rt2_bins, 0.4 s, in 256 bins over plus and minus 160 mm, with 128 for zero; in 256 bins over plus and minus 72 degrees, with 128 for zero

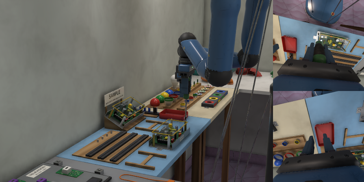R 423 -230 125, 0 0 -100, -10 100 0, 32. L 318 -15 204, 0 0 -100, -12 99 0, 31. Base. Camera -392 1637 650, 49 -84 -24, -86 -50 -1

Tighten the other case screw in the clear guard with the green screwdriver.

0 128 128 128 128 128 128 167 130 127 128 128 128 45 255 128 128 128
